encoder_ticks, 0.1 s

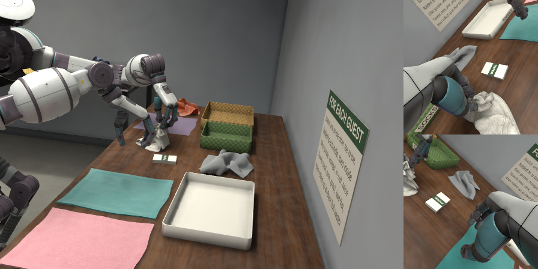R joints 108 58 -60 108 68 -74 28, 791 -262 931, 0 -1 -100, 95 31 0, 49, tips 21 23 153, 30 93 154, 6 93 154. L joints 109 32 -62 97 62 -81 28, 827 36 906, -7 4 -100, -87 49 8, 0, tips 23 -44 154, 30 -65 156, 6 -64 155. Torso joints 292. Base. Camera 1146 -1434 1402, -10 94 -33, 99 14 9
3277,2707,1360,3272,2818,1206,2371,49,21,23,153,30,93,154,6,93,154,3287,2417,1344,3148,2757,1125,2364,0,23,-44,154,30,-65,156,6,-64,155,292,0,0,2048

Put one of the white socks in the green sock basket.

3277,2707,1360,3272,2818,1206,2371,49,22,23,153,30,93,154,6,93,155,3279,2427,1348,3168,2777,1131,2329,0,25,-79,139,28,-41,145,7,-53,149,292,0,0,2048
